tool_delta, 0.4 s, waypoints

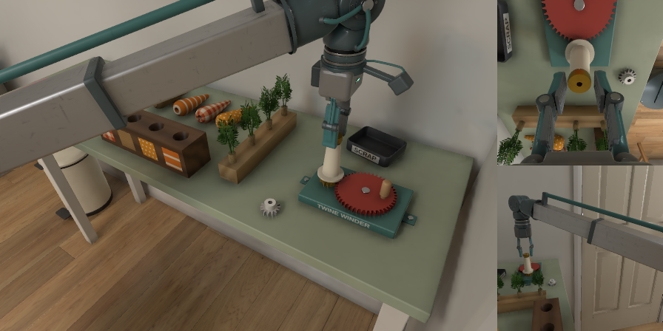R 135 349 508, 0 100 0, -54 0 -84, 34. Base. Camera 492, -4 63 77, 100 7 0

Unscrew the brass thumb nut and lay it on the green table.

R500500500499500622500 B500500500
